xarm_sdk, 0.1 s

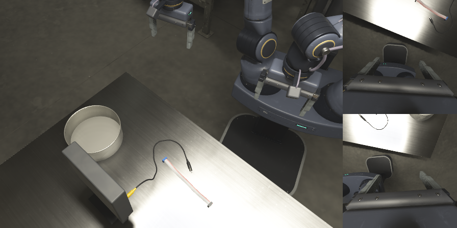R 288 -426 280, 0 0 -100, 0 -100 0, 110. L 371 -66 270, 0 0 -100, 0 -100 0, 110. Base. Camera 898 -114 886, -50 -25 -83, -45 89 0
right.set_servo_cartesian([288.1, -425.6, 280.1, -179.9, 0.1, 0.0])
right.set_gripper_position(850)
left.set_servo_cartesian([370.9, -66.4, 269.8, -179.9, 0.1, 0.0])
left.set_gripper_position(850)
base.move(0.0, 0.0, 0.0)

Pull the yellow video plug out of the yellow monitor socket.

right.set_servo_cartesian([301.0, -421.7, 277.2, -179.8, -1.0, -0.5])
left.set_servo_cartesian([371.1, -66.6, 269.6, -179.9, 0.1, 0.0])
